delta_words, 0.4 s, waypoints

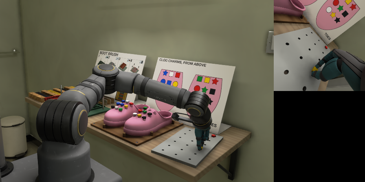R 245 407 831, 0 100 0, 59 0 81, 4, tips 13 26 105, 14 48 106, 6 37 57. Base. Camera 420, 1 24 97, 100 -3 0

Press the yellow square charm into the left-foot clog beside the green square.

R left 27 up 36 away 28 cw 1 close 4t501509498i501489496m500500497 B500500500
